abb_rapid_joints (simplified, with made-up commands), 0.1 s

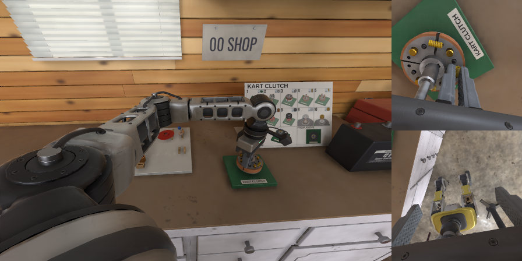R joints 136 28 -84 88 -46 115 -107, 325 -103 433, 0 0 -100, 0 -100 0, 110. L joints 77 48 -77 95 82 -95 -38, 471 240 73, -1 0 -100, -99 -11 1, 6. Torso joints 455. Base. Head 50 33. Camera 97 68 448, 54 64 -54, 77 -64 0
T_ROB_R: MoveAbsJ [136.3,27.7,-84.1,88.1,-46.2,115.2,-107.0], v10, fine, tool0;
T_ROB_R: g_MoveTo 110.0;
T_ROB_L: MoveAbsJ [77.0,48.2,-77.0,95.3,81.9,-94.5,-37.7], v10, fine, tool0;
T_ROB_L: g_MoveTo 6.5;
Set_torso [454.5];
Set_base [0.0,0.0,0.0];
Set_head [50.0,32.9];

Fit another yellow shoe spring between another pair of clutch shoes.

T_ROB_L: MoveAbsJ [76.9,48.5,-77.0,95.5,81.9,-94.4,-37.7], v20, fine, tool0;
T_ROB_L: g_MoveTo 21.5;
Set_base [-0.3,-0.1,0.0];
